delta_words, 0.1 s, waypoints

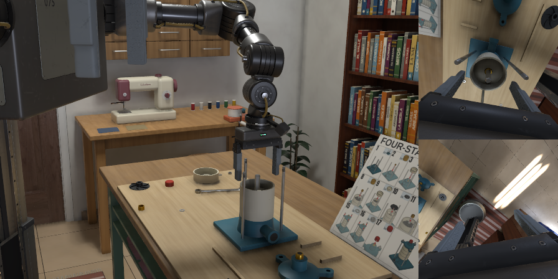R -94 42 477, 0 100 0, -22 0 -98, 110. L 126 393 1140, 0 100 0, -91 0 -41, 99. Base. Camera 579, 0 26 97, 100 0 0

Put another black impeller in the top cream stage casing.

R left 1 L up 10 tipaway 0 close 40 B501500499
